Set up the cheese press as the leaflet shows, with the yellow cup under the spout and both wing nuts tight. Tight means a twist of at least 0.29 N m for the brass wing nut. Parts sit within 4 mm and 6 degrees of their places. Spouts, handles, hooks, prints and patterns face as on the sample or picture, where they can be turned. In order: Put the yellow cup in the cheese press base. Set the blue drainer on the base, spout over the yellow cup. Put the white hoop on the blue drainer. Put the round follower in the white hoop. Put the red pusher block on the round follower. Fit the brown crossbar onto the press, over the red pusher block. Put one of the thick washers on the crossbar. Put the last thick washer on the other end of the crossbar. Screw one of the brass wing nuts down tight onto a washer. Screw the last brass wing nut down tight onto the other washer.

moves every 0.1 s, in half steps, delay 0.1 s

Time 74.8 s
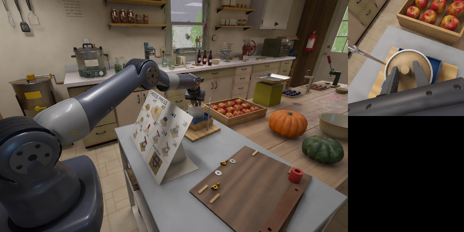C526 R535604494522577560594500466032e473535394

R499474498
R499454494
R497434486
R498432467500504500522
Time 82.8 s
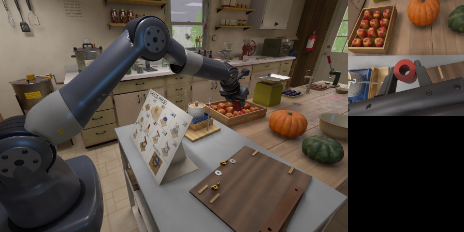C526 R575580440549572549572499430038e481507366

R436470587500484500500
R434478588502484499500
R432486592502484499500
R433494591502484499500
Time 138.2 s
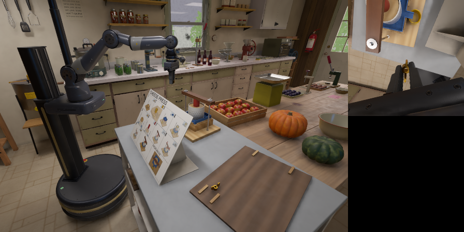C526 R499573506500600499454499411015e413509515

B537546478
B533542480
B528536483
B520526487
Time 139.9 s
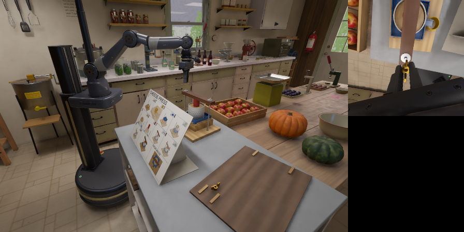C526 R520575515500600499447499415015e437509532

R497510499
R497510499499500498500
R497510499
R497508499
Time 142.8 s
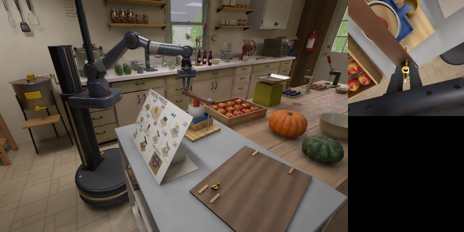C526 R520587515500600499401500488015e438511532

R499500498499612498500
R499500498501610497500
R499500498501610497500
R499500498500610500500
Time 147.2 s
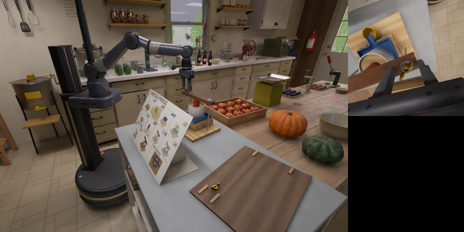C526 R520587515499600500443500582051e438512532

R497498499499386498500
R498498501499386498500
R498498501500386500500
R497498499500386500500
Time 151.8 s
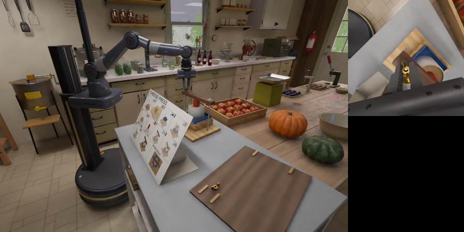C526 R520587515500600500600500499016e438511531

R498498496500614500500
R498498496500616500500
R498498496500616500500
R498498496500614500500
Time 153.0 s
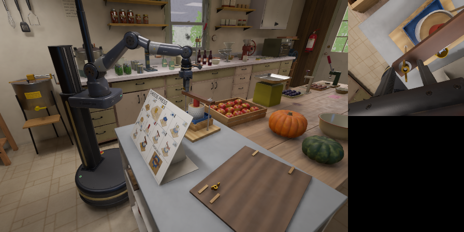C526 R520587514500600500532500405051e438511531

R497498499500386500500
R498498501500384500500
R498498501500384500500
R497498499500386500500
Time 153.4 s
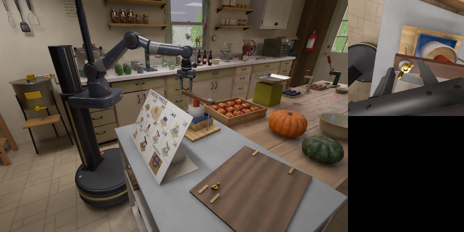C526 R520587514500600499593500462051e438511531

R497498499500386500500
R497498499500386500500
R497498499502386499500
R497498499502386499500
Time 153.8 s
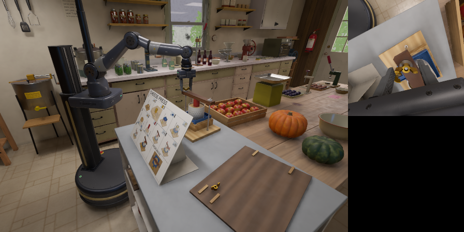C526 R520587514500600499589501546051e438511532

R497498499500386500500
R498500501500386500500
R498500501500388500500
R497498499500386500500
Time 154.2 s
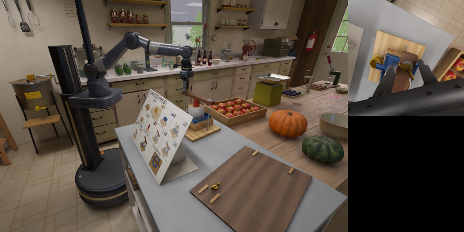C526 R520587514500600500525500597051e438511531

R497498499500384500500
R499498498500386500500
R499498498499386498500
R497498499499386498500
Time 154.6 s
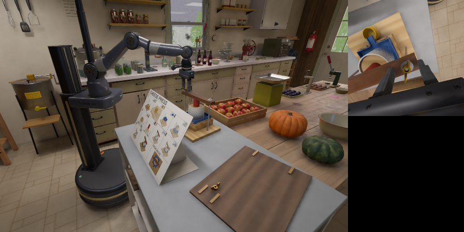C526 R520587514500600500443500582051e438512531

R496498502500384500500
R498498501500384500500
R497498499500386500500
R497498499500386500500
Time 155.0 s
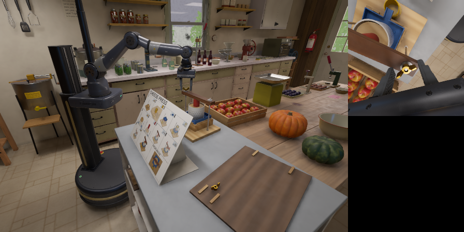C526 R520587514500600499400500510051e438511532

R497500499500386500500
R498500501500386500500
R497498499500388500460
R497498499500404500500
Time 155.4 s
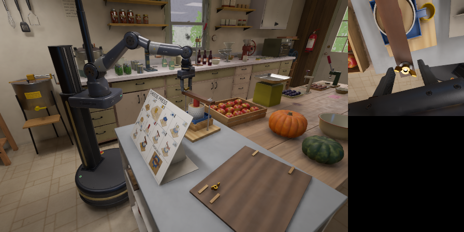C526 R520587514500600499427499432051e438511531

R499498498500426500500
R498498501500458500500
R498498501502486499500
hold
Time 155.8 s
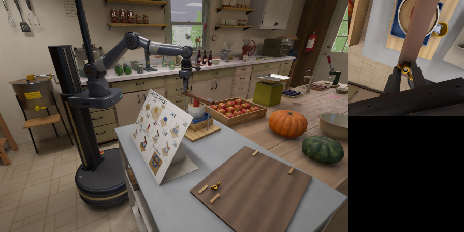C526 R520587514500600499464499407020e438512531

hold
hold
R496498497500500500495
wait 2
R496498497500528500500
R498498496500560500500
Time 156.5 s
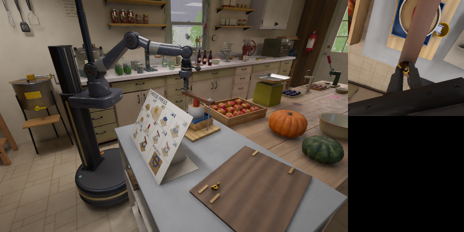C526 R520587515500600500462500407015e438511531

R498498496500586500500
R498498496498604501500
R498498496498610501500
R498498496500612500500
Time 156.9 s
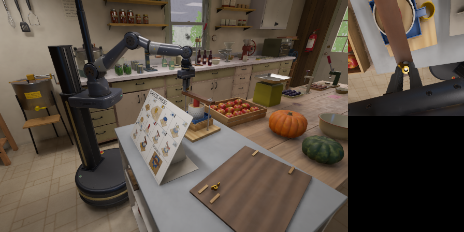C526 R520587515500600500413500450015e438511531

R498498496500612500500
R498498496500614500500
R498498496498614501500
R498498496498612501500
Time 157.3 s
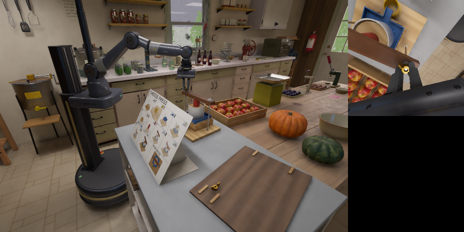C526 R520587515500600500405500531015e438511531

R498498496500612500500
R498498496500612500500
R498498496500612500500
R498498496500614500500
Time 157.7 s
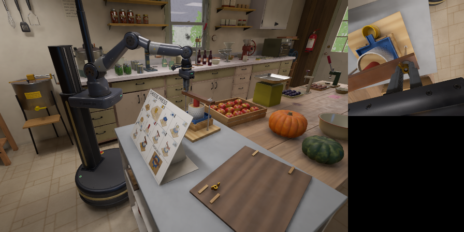C526 R520587515500600500459500591015e438512531

R498498496500612500500
R498498496500614500500
R498498496500614500500
R498498496498612501500
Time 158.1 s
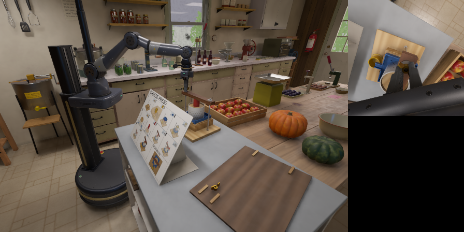C526 R520587515500600500540500592015e438511531

R498498496498614501500
R498498496500612500500
R498500496500612500500
R498500496500608500500
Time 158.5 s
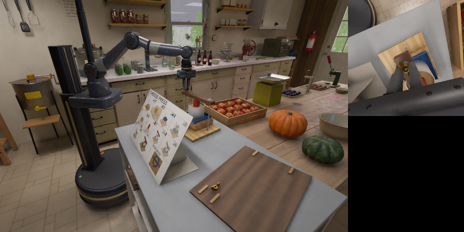C526 R520587515500600500595500533015e438512531

R498498496500590500500
R498498496498568501500
R498498496498562501500
R498498496499564498500
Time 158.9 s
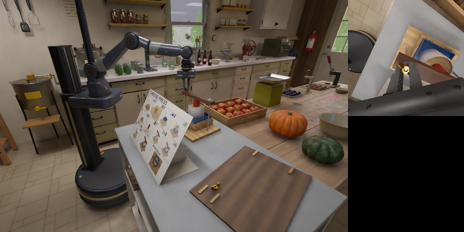C526 R520587515499600500596501472015e438512531

R498498496499564498500
R498498496500566500500
R498498496500566500500
R498498496500566500500
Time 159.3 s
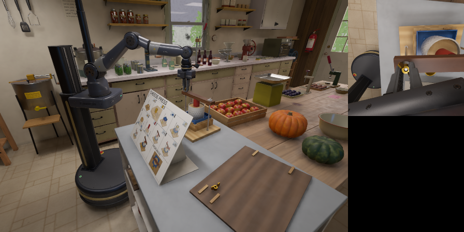C526 R520587515500600500572500431015e438512531

R498498496498568501500
R498498496498568501500
R498498496500566500500
R498498496499564498500
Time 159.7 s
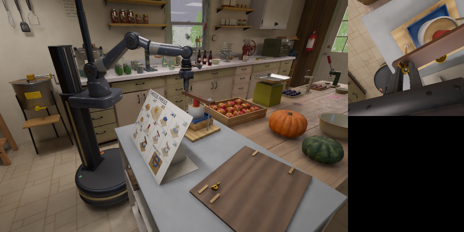C526 R520588515500600500531500405015e438512531

R498498496499554498500
R498498496500536500536
R498498496500506500500
R497498499500476500500
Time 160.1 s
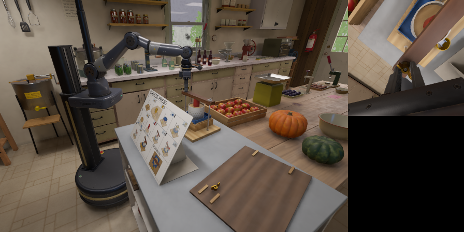C526 R520587514500600500499500400026e438512531

R496498502500436500500
R498498501500402500500
R497498499499388498500
R497500499499386498500
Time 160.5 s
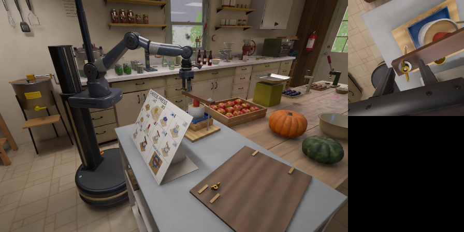C526 R520587514500600500551500414051e438512531

R498498501500386500500
R498498501500386500500
R497498499500386500500
R497498499500386500500
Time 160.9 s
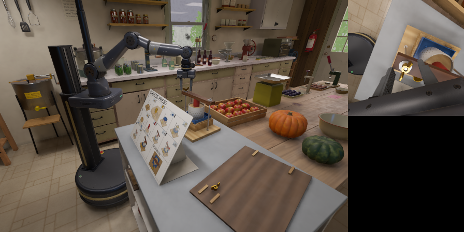C526 R520587514500600499598500483051e438511531

R497500499500386500500
R497500499500386500500
R497498499500384500500
R498498501500386500500
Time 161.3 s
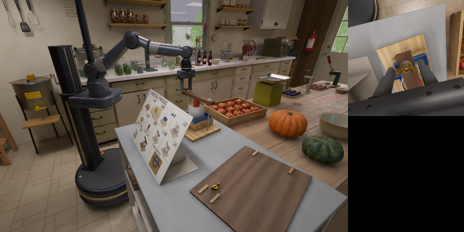C526 R520588514500600499577500564051e438511531

R498498501500388500500
R497498499500388500500
R497498499500388500500
R499498498500386500500
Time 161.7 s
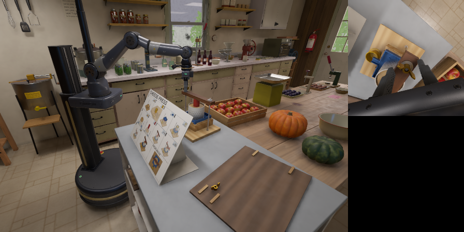C526 R519588514500600499503501600051e438511531

R500498500500384500500
R497500499500386500500
R497498499500388500500
R497498499500386500500
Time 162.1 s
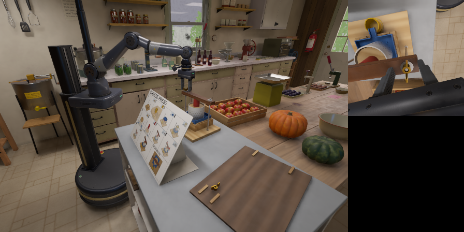C526 R520588514500600500426500567051e438511531

R498498501500386500500
R498498501500386500500
R497498499500386500500
R497498499500386500500
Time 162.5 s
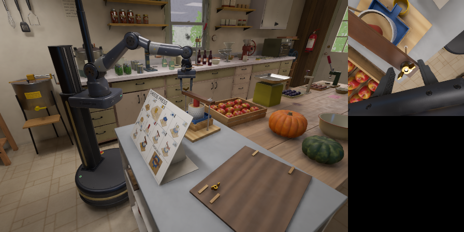C526 R520587514500600500401499489051e438512531

R497498499500384500500
R497498499502390499500
R497500499502406499500
R497498499499426498460
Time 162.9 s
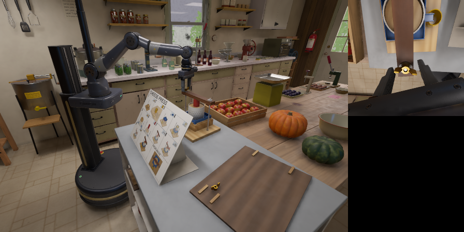C526 R520587514499600500441500419051e438512531

R498498501499458498500
hold
hold
hold
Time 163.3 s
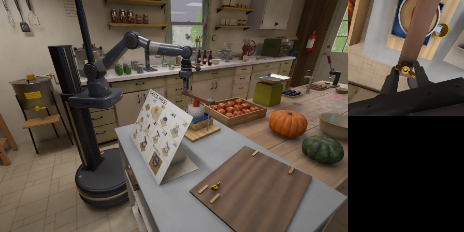C526 R520587514500600499464500407029e438511531

hold
R496498497500500500500
hold
R496498497500500500495
hold
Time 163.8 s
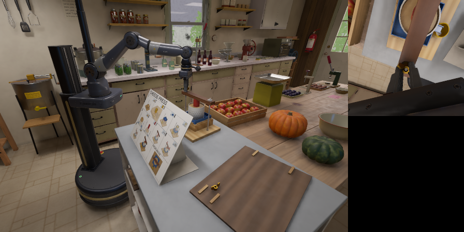C526 R520588515500600500465500406015e438511532

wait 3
R496498497500526500500
R496498497500552500500
R496498497500566500500
R496498497500572500500
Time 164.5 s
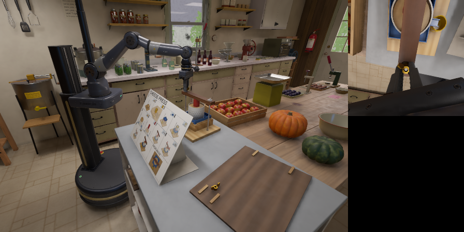C526 R520588515500600500443500418015e438511531

R496498497500574500500
R496498497500576500500
R496498497500576500500
R496498497501576502500
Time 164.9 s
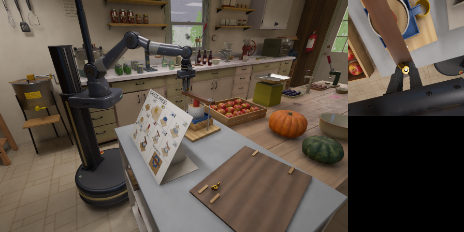C526 R520588514500600500408500460015e438511531

R497498499501576502500
R498500496500578500500
R498500496500578500500
R497498499500488500500
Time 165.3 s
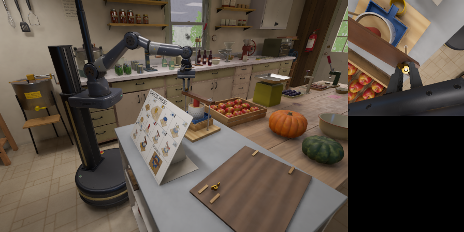C526 R520588515500600500401500513016e438511531

hold
hold
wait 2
R498498501500498500516
hold
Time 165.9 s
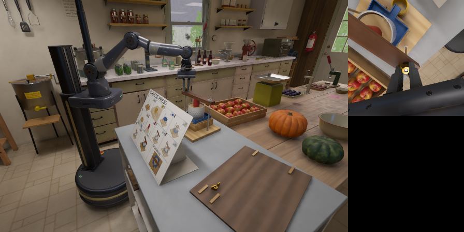C526 R520588514500600500400500502015e438511531

R498498501500500500500
hold
R497496499
R497482499
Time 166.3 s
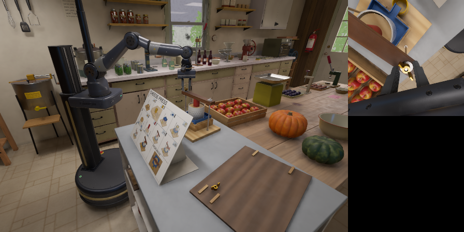C526 R520587515500600500400500501031e438512531

R497464499500498500522
R497444495500488500500
R497430490500476500500
R497426481500458500500
